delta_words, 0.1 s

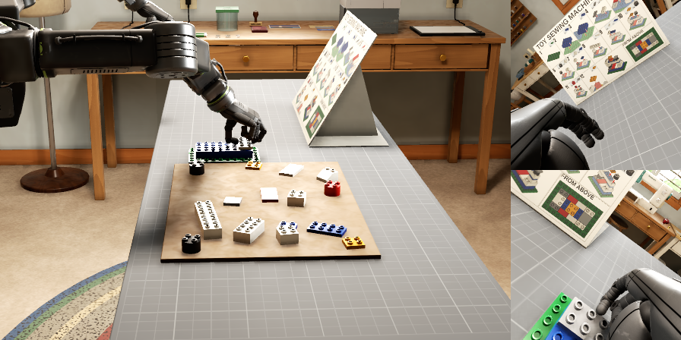R -21 535 1741, 0 99 15, 100 -1 7, 16, tips 14 19 91, 14 58 92, 5 38 54, -9 36 48, -18 35 44. L -234 362 2011, 0 100 0, -95 0 -31, 44, tips 13 -11 104, 20 -67 105, 5 -67 105, -9 -34 55, -18 -32 50. Base. Camera 565, 0 32 95, 100 0 0

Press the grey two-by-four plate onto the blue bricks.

R right 1 down 15 near 1 tipaway 0 close 15t501520491i504479489m500500499r500501499l500500499 L right 1 down 1 tipaway 0 open 1t500500500i500500500m500500500r500500500l500500499 B500500500
